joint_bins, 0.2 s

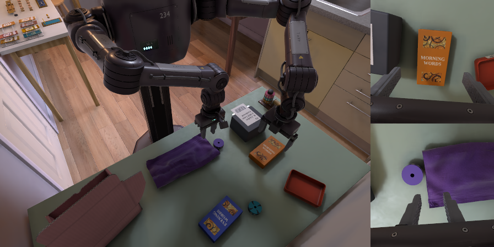R joints 93 -9 -112 87 -70 4 -2, 376 100 78, 0 -3 -100, 14 -99 3, 38. L joints 97 49 -112 86 -73 5 53, 524 303 111, 0 0 -100, 96 27 0, 107. Torso joints 759. Base. Camera 847 -184 805, -59 23 -77, 40 92 -3

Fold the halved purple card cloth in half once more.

118 126 120 124 135 120 127 87 128 128 128 128 128 128 128 249 128 128 128 128
